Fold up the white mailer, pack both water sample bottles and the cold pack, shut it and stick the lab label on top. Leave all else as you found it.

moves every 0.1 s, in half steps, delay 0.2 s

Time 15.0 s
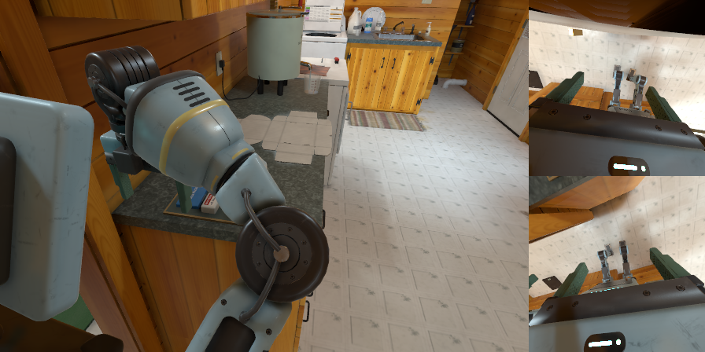C534 R454580349499600500596501471110e506562307 L379595365501600500595500469110e309574361

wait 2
B500498501
B500496502
B500494504
B500493505
B500491506
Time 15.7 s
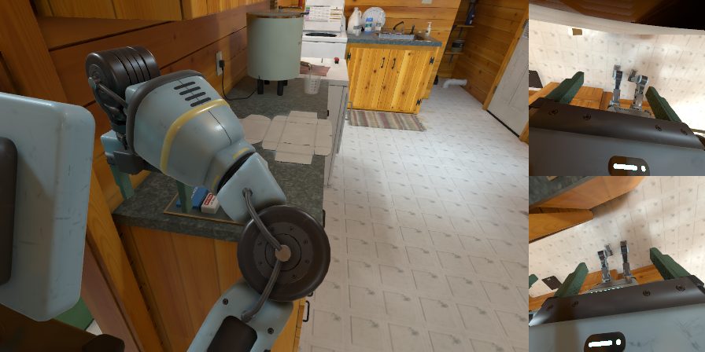C534 R455580349500600500596501471110e507562307 L379595364501600500595499470110e309574361

B500490506
B501488507
B501486509
B500484510
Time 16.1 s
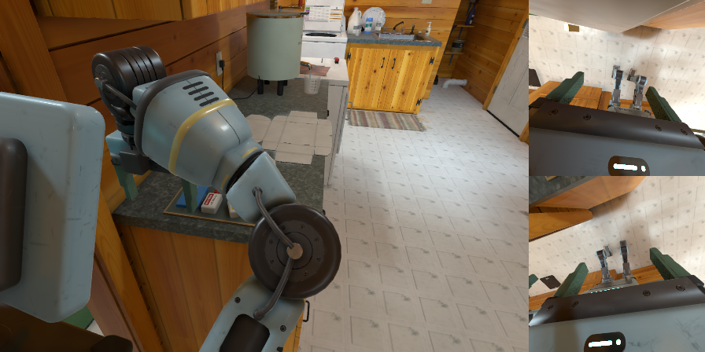C534 R457580349500600500596501473110e509562307 L381595363501600500596499472110e311574358

B500483511
B501481512
B501480513
B501478513
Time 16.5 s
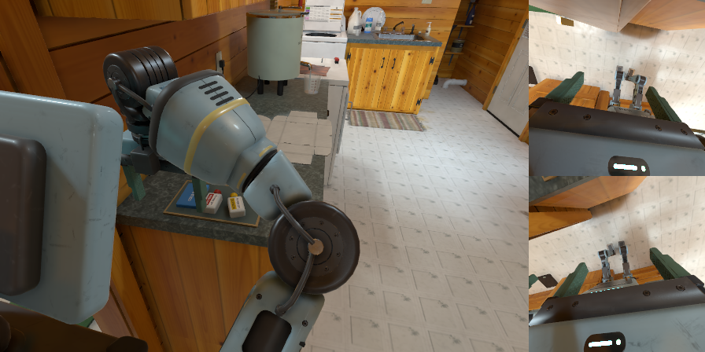C534 R461580349500600500597501476110e514562309 L384595360501600500597499475110e314574354

B500476514
B500475516
B501474517
B501472518
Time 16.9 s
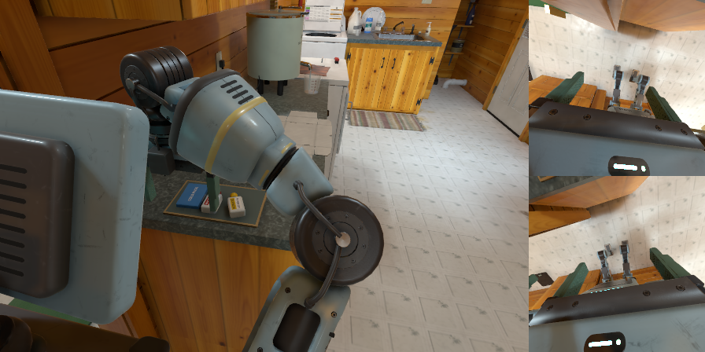C534 R467580349500600500598501480110e521562311 L390595357501600500598499479110e320574348

B501471518
B501470519
B501469520
B501467520
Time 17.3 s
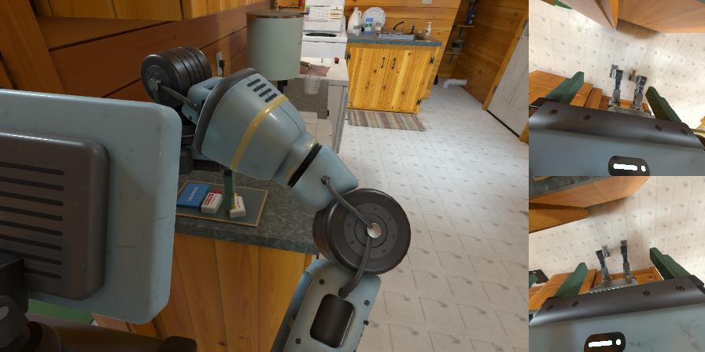C534 R473580349499600500599501485110e530562315 L396595354501600500599499484110e326574341

B501466521
B502465522
B502464523
B501464523
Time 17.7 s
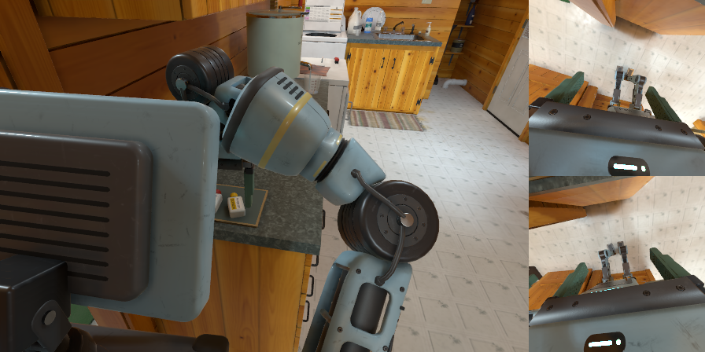C534 R481580350499600500600501491110e539562319 L404595350501600501599499490110e335574333

B501463523
B502462524
B502461524
B501461525
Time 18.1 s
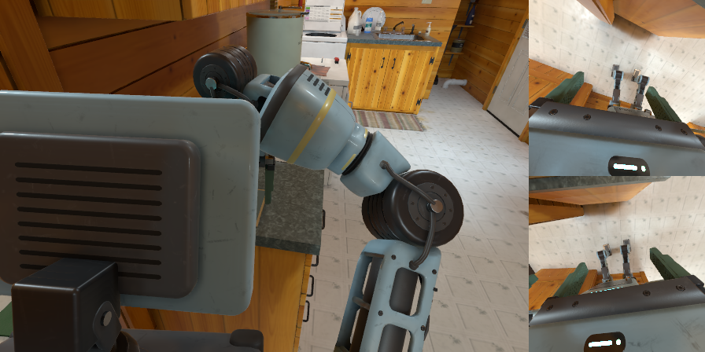C534 R490580352500600500600500498110e550562325 L413595346501600501600499497110e345574325

B501460526
B502460525
B502459525
B502459525
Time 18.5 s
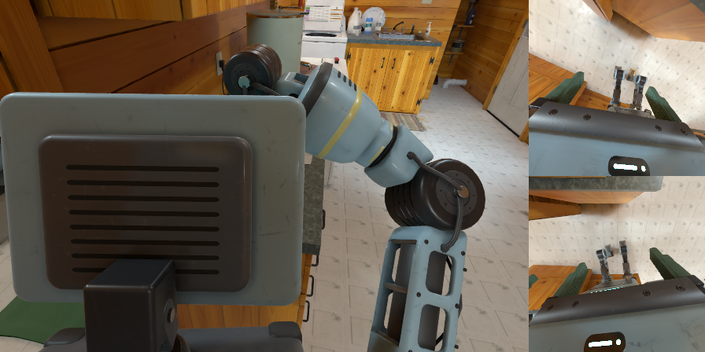C534 R499580354499600500600501506110e561562332 L422595343501600501600499504110e356574316

B502459526
B501459526
B501458527
B502458526
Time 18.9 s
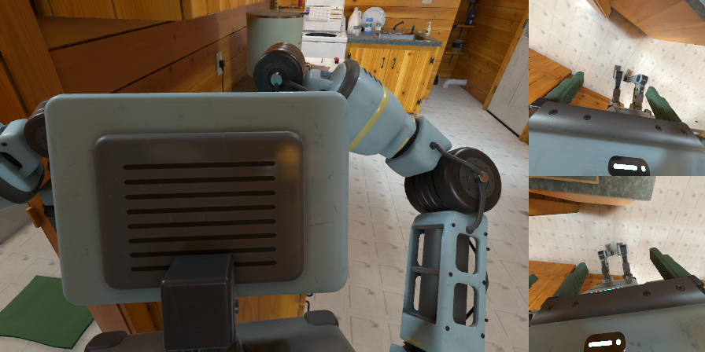C534 R508580358499600500599501513110e572562340 L433595340500600501599500512110e369574309

B502459526
B502459526
B502459526
B502459526
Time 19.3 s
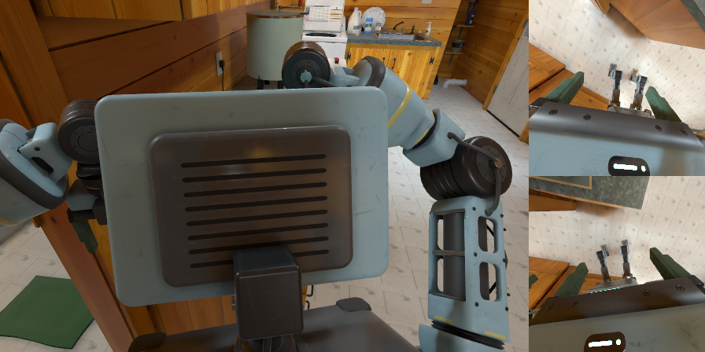C534 R518580362499600500598501521110e582562349 L444595339500600501598500520110e383574302

B501459526
B501460525
B501461524
B502461524
